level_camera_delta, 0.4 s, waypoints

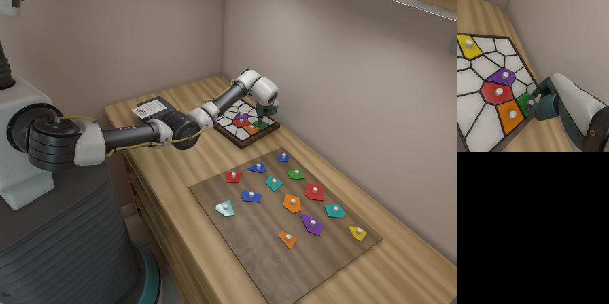R 160 720 970, 0 100 0, 30 0 95, 2, tips 15 34 124, 16 59 126, 7 43 69, -10 41 60, -22 40 55. Base. Camera 772, 3 68 73, 100 -4 0

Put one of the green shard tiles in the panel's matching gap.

R500505500500500500502t500498500i500502500m500500501r500500500l500500500 B500500500
